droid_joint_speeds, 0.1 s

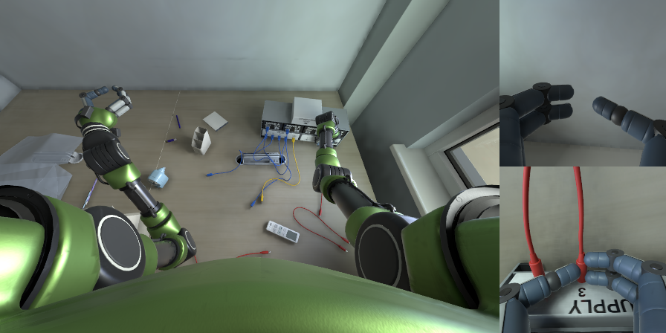R joints 13 36 50 -40 -76 -88, 676 -432 782, 13 -2 -99, 10 99 -1, 3, tips 0 -11 127, 12 10 130, -12 9 131. L joints 32 1 140 -4 -41 -87, 552 422 1254, 99 -9 13, 8 99 11, 20, tips 0 19 129, 12 -18 130, -12 -18 130. Torso joints 608. Base. Head 0 62. Camera 100 0 1595, 47 0 -88, 0 -100 0

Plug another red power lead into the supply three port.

[0.00, 0.00, 0.00, 0.00, 0.00, 0.00, 1.00, 0.000, -0.060, 0.035, 0.000, 0.055, 0.025, 0.000, 0.055, 0.030, 0.00, 0.00, 0.00, 0.00, 0.00, 0.00, 0.84, 0.000, 0.000, 0.000, 0.000, 0.000, 0.000, 0.000, 0.000, 0.000, 0.000, 0.000, 0.000, 0.00, 0.00, 0.00]
